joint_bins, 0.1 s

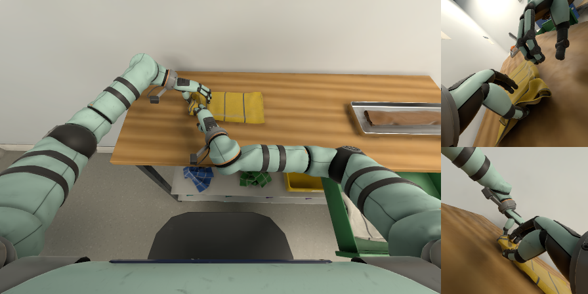R joints 51 25 -73 109 -6 -79 117, 474 76 897, 56 38 -74, 75 14 64, 23, tips 13 22 104, 18 58 105, 4 58 105. L joints 57 31 -37 61 128 -80 -49, 567 73 875, -1 -35 -94, -4 93 -35, 44, tips 13 -11 104, 18 -68 105, 3 -67 105. Torso joints 248. Base. Head 0 55. Camera 126 1 1355, 47 0 -88, 0 -100 0

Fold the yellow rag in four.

128 133 129 134 133 129 125 75 128 128 128 128 128 128 128 128 128 127 127 130 127 130 127 125 137 128 128 128 128 129 128 128 128 128 128 128 128 128 128 128
